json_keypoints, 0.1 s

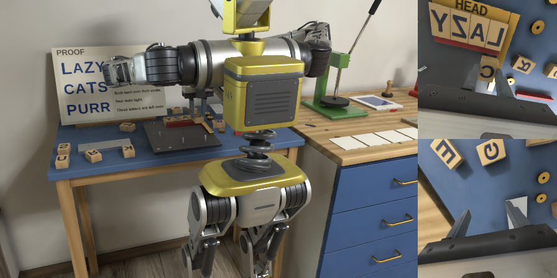R 469 -190 77, 0 0 -100, 8 100 0, 74. L 356 40 67, 0 0 -100, 0 -100 0, 33. Base. Camera -779 378 490, 87 -29 -41, -32 -95 1
{"right": {"points": [468.8, -189.8, 196.8, 464.9, -236.4, 76.7, 472.2, -142.9, 76.8]}, "left": {"points": [355.8, 40.1, 186.9, 355.8, 13.7, 66.9, 355.8, 66.5, 66.9]}, "base": [0.0, 0.0, 0.000]}

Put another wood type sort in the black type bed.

{"right": {"points": [469.1, -189.7, 197.1, 465.2, -236.3, 77.0, 472.6, -142.8, 77.2]}, "left": {"points": [356.6, 40.6, 168.9, 356.7, 19.1, 48.9, 356.6, 62.1, 48.9]}, "base": [-0.1, 0.0, 0.000]}
